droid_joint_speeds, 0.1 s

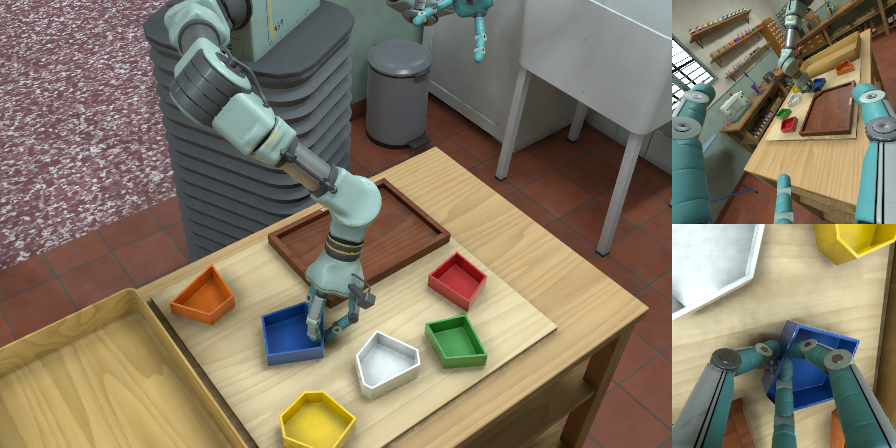R joints -65 129 26 92 -114 73 -10, 467 -530 39, -5 -41 -91, -88 -41 23, 9, tips 0 -13 147, 10 6 147, -10 6 147. L joints 34 38 -12 119 -89 75 -153, 439 92 295, 11 -99 -7, -99 -10 -11, 142, tips 0 82 147, 71 -41 147, -71 -41 147. Torso joints 395. Base. Camera 858 -1210 1038, -34 64 -69, 88 47 0

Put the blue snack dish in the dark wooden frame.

[0.00, 0.00, 0.00, 0.00, 0.00, 0.00, 0.00, 0.98, 0.000, -0.023, 0.001, 0.000, 0.000, 0.000, 0.000, 0.000, 0.000, 0.00, 0.00, 0.00, 0.00, 0.00, 0.00, 0.00, 0.00, 0.000, 0.000, 0.000, 0.000, 0.000, 0.000, 0.000, 0.000, 0.000, 0.000, 0.000, 0.000, 0.00]
